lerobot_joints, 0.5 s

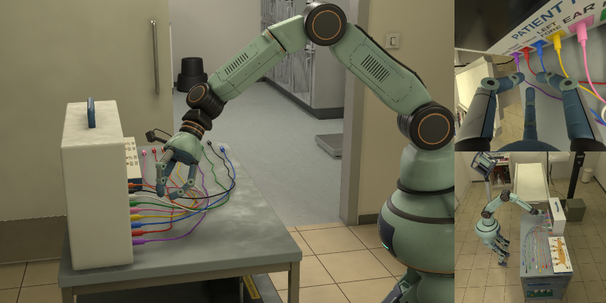R joints -3 33 88 61 40 83, 630 179 114, 36 59 -72, -43 -58 -69, 24, tips 0 -20 147, 17 10 147, -17 10 147. Torso joints 272. Base. Camera 446 1472 621, 3 -95 -30, -100 -2 -1
{"j1.pos": -3.2, "j2.pos": 33.1, "j3.pos": 88.1, "j4.pos": 61.2, "j5.pos": 40.2, "j6.pos": 83.0, "grip.pos": 17, "thumb_x.pos": 0.0, "thumb_y.pos": -19.6, "thumb_z.pos": 146.6, "index_x.pos": 17.4, "index_y.pos": 9.8, "index_z.pos": 146.8, "middle_x.pos": -17.2, "middle_y.pos": 10.0, "middle_z.pos": 146.7, "t1.pos": 272.4, "forward.pos": 0.0, "left.pos": 0.0, "turn_left.pos": 0.0}

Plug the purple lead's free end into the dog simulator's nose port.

{"j1.pos": -3.9, "j2.pos": 31.6, "j3.pos": 82.6, "j4.pos": 46.7, "j5.pos": 47.6, "j6.pos": 79.2, "grip.pos": 17, "thumb_x.pos": 0.0, "thumb_y.pos": -18.9, "thumb_z.pos": 146.6, "index_x.pos": 17.9, "index_y.pos": 10.1, "index_z.pos": 146.9, "middle_x.pos": -16.8, "middle_y.pos": 9.9, "middle_z.pos": 146.6, "t1.pos": 272.3, "forward.pos": 0.0, "left.pos": 0.0, "turn_left.pos": 0.0}
